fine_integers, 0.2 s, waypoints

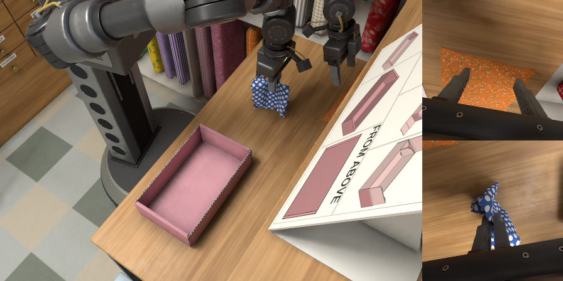R 476 -25 101, 0 0 -100, -22 -97 0, 7. L 635 99 81, 26 -5 -97, 25 97 1, 73. Base. Camera 647 -710 887, -27 49 -83, 92 38 -8
47584,-2483,10101,-31215,3515,20,670,63530,9886,8140,3662,28537,-313,7348,0,0,0

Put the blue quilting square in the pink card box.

47408,-2834,10834,-31213,3517,19,456,63512,9870,8122,3662,28537,-312,7348,-10,0,0
